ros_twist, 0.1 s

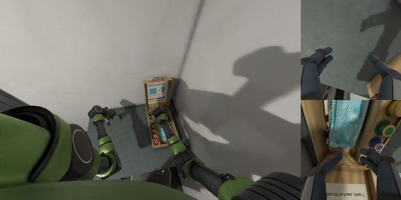R 544 13 144, 17 15 -98, -62 79 1, 42, tips 0 -30 145, 12 29 147, -12 29 146. L 406 406 167, 0 0 -100, 73 -68 0, 89, tips 0 53 146, 12 -53 147, -12 -52 147. Base. Camera 104 18 1016, 56 12 -82, 22 -98 0

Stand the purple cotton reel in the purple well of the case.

right_twist: {linear: {x: -0.051, y: -0.129, z: -0.014}, angular: {x: 0.11, y: 0.01, z: -0.64}}
right_gripper: {position: 0.042}
right_thumb: {thumb_x: 0.000, thumb_y: 0.000, thumb_z: 0.000}
right_index: {index_x: 0.000, index_y: 0.000, index_z: 0.000}
right_middle: {middle_x: 0.000, middle_y: 0.000, middle_z: 0.000}
left_twist: {linear: {x: 0.000, y: 0.000, z: 0.000}, angular: {x: 0.00, y: 0.00, z: 0.00}}
left_gripper: {position: 0.089}
left_thumb: {thumb_x: 0.000, thumb_y: 0.000, thumb_z: 0.000}
left_index: {index_x: 0.000, index_y: 0.000, index_z: 0.000}
left_middle: {middle_x: 0.000, middle_y: 0.000, middle_z: 0.000}
cmd_vel: {linear: {x: 0.000, y: 0.000}, angular: {z: 0.00}}
